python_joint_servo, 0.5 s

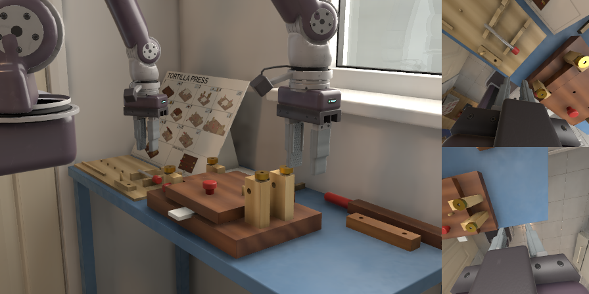R joints 21 26 29 87 1 38 -21, 448 -333 191, 0 1 -100, 0 -100 -1, 42. L joints -4 23 41 92 1 24 33, 421 161 131, -1 -1 -100, 49 -87 0, 24. Torso joints 762. Base. Camera -123 -876 409, 58 78 -24, 80 -59 -1
right.servo_j([0.360, 0.457, 0.513, 1.517, 0.011, 0.657, -0.366])
right.gripper.move(0.042)
left.servo_j([-0.072, 0.405, 0.717, 1.603, 0.021, 0.420, 0.570])
left.gripper.move(0.024)
torso.move(0.762)
base.move(0.000, 0.000, 0.000)

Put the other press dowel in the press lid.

right.servo_j([0.360, 0.459, 0.512, 1.514, 0.009, 0.657, -0.364])
left.servo_j([0.220, 0.464, 0.779, 1.605, -0.002, 0.299, 0.484])
